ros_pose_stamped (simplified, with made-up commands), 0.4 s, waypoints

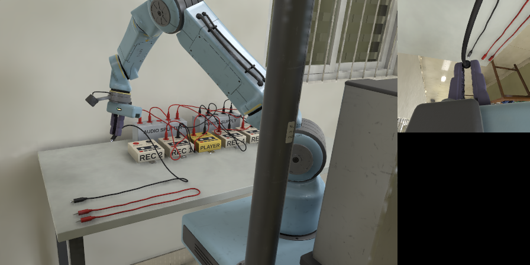R 544 258 171, -12 22 -97, -87 -50 0, 10. Base. Camera -409 529 519, 81 -48 -33, -50 -87 5
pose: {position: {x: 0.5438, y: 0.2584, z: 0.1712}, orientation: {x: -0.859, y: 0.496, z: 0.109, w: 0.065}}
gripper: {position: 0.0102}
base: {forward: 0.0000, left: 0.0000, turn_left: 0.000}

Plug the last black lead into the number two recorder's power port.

pose: {position: {x: 0.6138, y: 0.1828, z: 0.1789}, orientation: {x: -0.927, y: 0.373, z: -0.035, w: -0.009}}
gripper: {position: 0.0001}
base: {forward: -0.0001, left: -0.0002, turn_left: 0.000}
